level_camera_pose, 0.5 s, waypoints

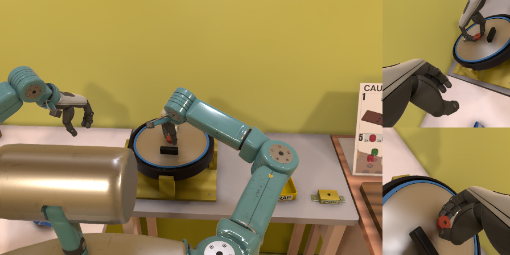R -74 748 894, -1 100 0, -24 0 97, 19, tips 6 29 123, 24 62 124, 7 65 125. L -325 662 841, 0 100 0, -55 0 -83, 30, tips 15 -24 124, 21 -70 125, 4 -70 125. Base. Camera 861, -1 62 78, 100 1 0
R482687474499600500476500597019t500500500i500500500m500500500 L419666460500600500445500417030t500500500i500500500m500500500 B500500500

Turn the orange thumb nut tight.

R482687474499600500474500597005t520537483i497483493m498478490 L419666460500600501446501416031i500499501m501500500
